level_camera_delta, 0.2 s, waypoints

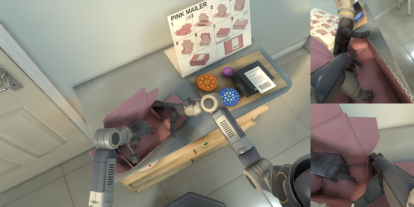R -33 875 355, -59 58 -56, -60 15 79, 96, tips 22 -38 105, 22 132 105, 3 132 106, -12 131 104, -31 125 83. L -98 899 302, 0 100 1, -74 1 -67, 52, tips 15 0 124, 15 -91 125, 6 -43 73, -9 -41 64, -21 -39 58. Base. Camera 915, -5 89 46, 100 6 0

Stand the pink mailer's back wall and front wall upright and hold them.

R500503495501500501500t487503502i499490507m500491505r500500500l499500500 L499518498498500501498t500498500i500499500m500500500l500500500 B500500500
